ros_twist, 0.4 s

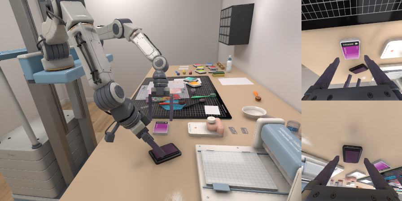R 753 -431 51, 42 27 -87, -55 84 0, 80. L 751 -246 52, 0 -47 -88, 100 0 0, 80. Camera 840 -888 420, -18 90 -39, 98 16 -8

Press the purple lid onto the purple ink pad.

right_twist: {linear: {x: 0.001, y: 0.002, z: -0.069}, angular: {x: 0.00, y: 0.00, z: 0.00}}
right_gripper: {position: 0.080}
left_twist: {linear: {x: 0.001, y: -0.001, z: -0.065}, angular: {x: 0.00, y: 0.00, z: 0.00}}
left_gripper: {position: 0.080}
